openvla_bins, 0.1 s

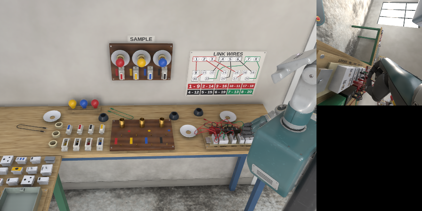R 423 132 1425, -73 14 67, -53 52 -67, 0, tips 17 38 107, 19 52 109, 7 45 62, -10 44 55, -22 43 51. Base. Camera 1916, 3 -78 -63

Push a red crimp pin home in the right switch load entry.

128 128 128 128 128 128 0 128 128 128 128 128 128 128 128 128 128 128 128 128 128 128 128 128 128
